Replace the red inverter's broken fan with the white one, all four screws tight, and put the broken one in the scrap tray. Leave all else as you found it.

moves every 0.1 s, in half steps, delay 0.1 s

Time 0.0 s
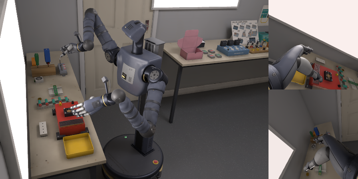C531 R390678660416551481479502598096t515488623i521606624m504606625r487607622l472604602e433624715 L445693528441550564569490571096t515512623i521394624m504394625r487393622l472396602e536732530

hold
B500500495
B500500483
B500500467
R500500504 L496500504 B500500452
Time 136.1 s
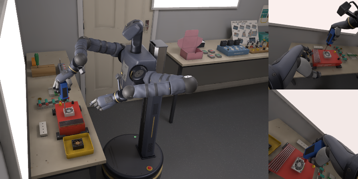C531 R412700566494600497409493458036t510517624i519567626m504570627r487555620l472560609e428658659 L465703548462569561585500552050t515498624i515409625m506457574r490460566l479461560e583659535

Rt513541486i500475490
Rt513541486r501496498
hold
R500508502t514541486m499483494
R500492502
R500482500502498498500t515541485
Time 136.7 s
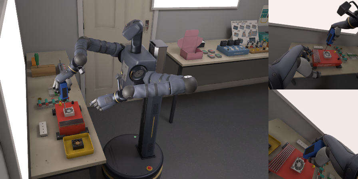C531 R411700566495600498409494458036t512517624i521567626m505570627r488555620l472560609e428658659 L465703548462569561585500552050t515498624i515409625m506457574r490460566l479461560e583659535

R502480502500486500500
R502480502500480500500
R502480502500482498500t505541486i499474490r500499500
R504478502500484500500
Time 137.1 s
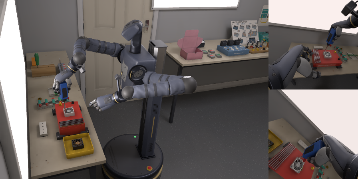C531 R411700566495600498415495448036t516517624i521567626m503568627r488553619l472560609e426659661 L464703547463569561585500552050t515498624i515409625m506457574r490460566l479461560e583659535

R504474502500488500500
R506486502502488500500r500504502
R500496500502486500500
R502498506500488498500
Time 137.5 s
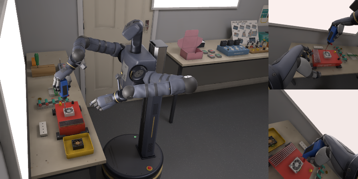C531 R412696566495600497421494439036t517517624i519567626m503567626r488552619l472560609e425659663 L465703548462569561585500552050t515498624i515409625m506457574r490460566l479461560e583659535

R509494522500496498500e493490522
R517492536502510500500
R523490547502524502500
R525492549500532502500
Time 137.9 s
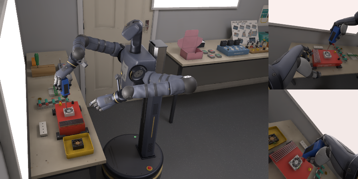C531 R413695570496600498422495437036t517517624i519567626m503567626r488553620l472560609e424657667 L465703547462569561585500552050t515498624i515409625m506457574r490460566l479461560e583659535

R521492547502534502500
R517498540502528502500
R511510526502516500500
R504514514502508500500
